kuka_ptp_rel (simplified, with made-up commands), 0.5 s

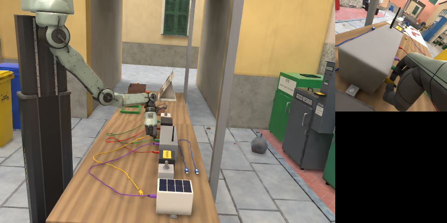R joints -91 33 54 -34 -108 130, 204 541 35, 11 7 -99, 75 -67 4, 2, tips 25 40 128, 25 67 130, 8 55 75, -14 52 67. Torso joints 734. Base. Camera 1423 -451 697, -71 64 -29, 65 76 7

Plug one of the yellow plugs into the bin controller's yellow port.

PTP_REL {A1 0.55, A2 1.57, A3 -2.93, A4 0.18, A5 1.10, A6 0.07}
GRIP(0.0)
SET_thumb({thumb_x 1.2, thumb_y 8.4, thumb_z -4.6})
SET_index({index_x 2.0, index_y -7.9, index_z -5.2})
SET_middle({middle_x 0.0, middle_y -1.0, middle_z 0.9})
